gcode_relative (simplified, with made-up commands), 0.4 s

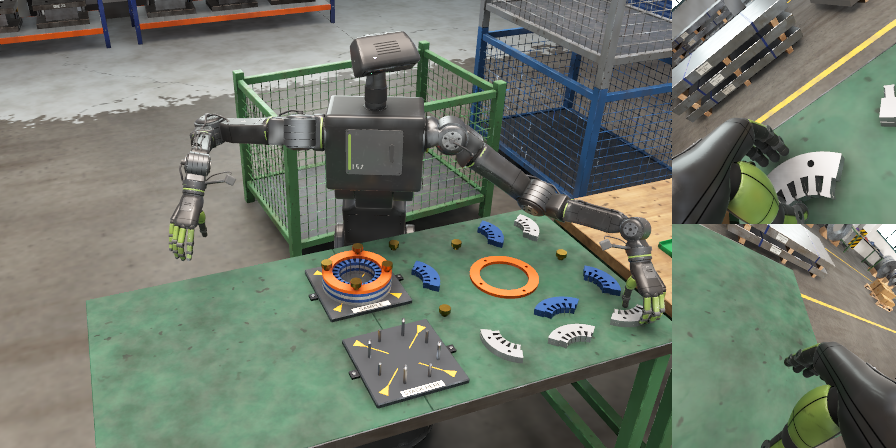R 333 -482 169, 0 1 -100, 99 -17 0, 96, tips 15 -12 123, 21 106 124, 4 106 125, -13 107 122, -28 104 102. L 377 717 31, 5 -8 -100, -93 -36 -1, 58, tips 15 -10 124, 21 -83 125, 4 -83 125, -12 -84 122, -27 -82 111. Base. Camera 1873 45 1217, -84 -7 -53, -8 100 -1

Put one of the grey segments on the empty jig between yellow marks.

T1 G91 G1 X0.2 Y0.3 Z0.1
T2 G91 G1 X-0.1 Y-0.8 Z-7.2 A0.0 B0.0 C0.0 S58.2
